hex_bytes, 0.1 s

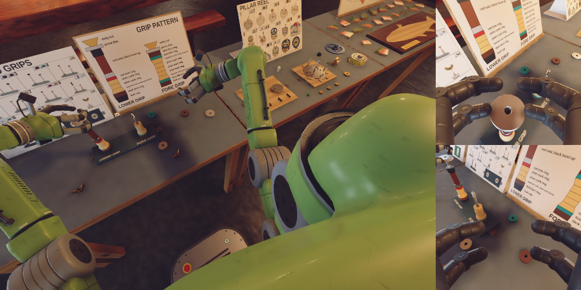R -121 443 523, -86 50 14, 16 0 99, 51, tips 18 -33 133, 18 34 133, -18 34 133, -18 -34 133. L -439 441 395, 28 50 82, 95 0 -32, 14, tips 18 16 128, 18 -14 127, -18 -27 130, -18 27 130. Base. Camera 1447, 0 85 53, 100 0 0

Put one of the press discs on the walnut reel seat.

79773D8DE80B7FE7FA9858008008008008008008008008008008008007E07FD812800800800E3D800800800800800800800800800800800800800800800
